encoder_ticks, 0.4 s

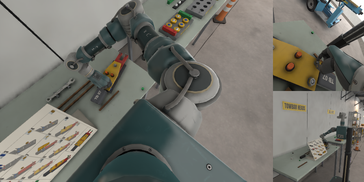R joints 79 33 -107 93 -75 95 44, 405 -124 64, -1 -1 -100, -96 -28 1, 0, tips 10 38 123, 17 62 125, 7 45 63, -10 43 56, -22 42 51. Torso joints 794. Base. Head -49 69. Camera 92 -46 639, 23 -27 -93, -76 -65 0
2949,2419,832,3106,1200,3129,2547,0,10,38,123,17,62,125,7,45,63,-10,43,56,-22,42,51,794,0,0,2048,1488,2830

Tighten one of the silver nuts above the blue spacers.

2948,2419,832,3108,1202,3128,2551,0,25,79,97,25,21,100,7,45,63,-10,43,56,-22,42,51,794,0,0,2048,1488,2830
